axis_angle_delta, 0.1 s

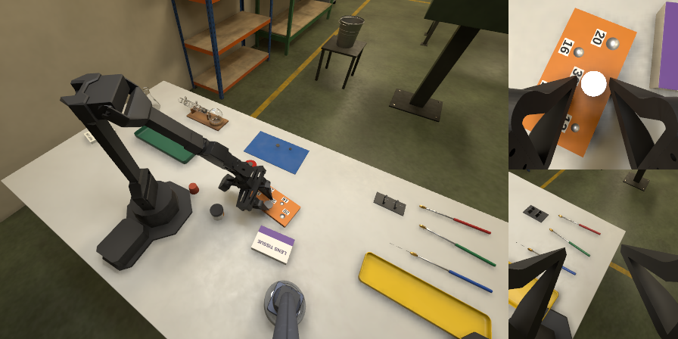R 301 -516 222, 69 25 -69, 45 -89 13, 66. L 236 160 26, 13 -52 -84, -99 -15 -6, 39. Camera -94 35 661, 54 28 -79, 47 -89 0

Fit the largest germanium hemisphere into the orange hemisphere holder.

right position: 0.0 0.0 0.0
left position: 0.0 0.0 0.0; rotation: 0.01 0.56 0.83 0.3; gripper: 4.4
